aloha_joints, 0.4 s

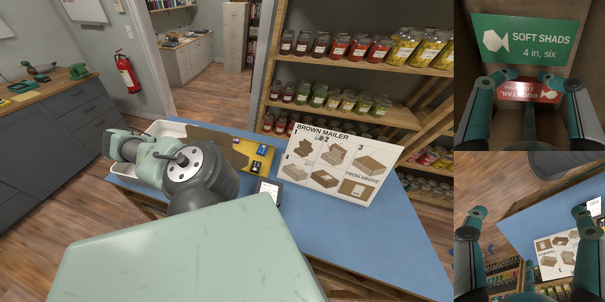R joints 109 17 -84 96 -114 124 128, 451 -32 424, 0 0 -100, 0 100 0, 142, tips 0 -82 147, 71 41 147, -71 41 147. L joints 112 136 -146 126 -152 82 67, 77 487 20, 1 0 -100, 8 100 0, 51, tips 0 25 147, 28 -14 149, -39 -21 150. Torso joints 483. Base. Head 75 47. Camera 44 78 698, 18 66 -73, 96 -27 0
[1.959, 2.367, -2.544, 2.191, -2.647, 1.436, 1.162, 0.36, 0.000, 0.025, 0.147, 0.028, -0.014, 0.149, -0.039, -0.021, 0.150, 1.897, 0.305, -1.463, 1.669, -1.988, 2.160, 2.230, 1.00, 0.000, -0.082, 0.147, 0.071, 0.041, 0.147, -0.071, 0.041, 0.147, 0.483, 0.000, 0.000, 0.000, 1.301, 0.820]

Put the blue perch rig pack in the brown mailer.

[1.695, 2.327, -2.222, 2.382, -2.488, 1.495, 1.221, 0.62, 0.000, 0.049, 0.146, 0.044, -0.025, 0.147, -0.049, -0.028, 0.147, 1.897, 0.308, -1.461, 1.673, -1.988, 2.160, 2.232, 1.00, 0.000, -0.082, 0.147, 0.071, 0.041, 0.147, -0.071, 0.041, 0.147, 0.483, 0.000, 0.000, 0.000, 1.300, 0.820]
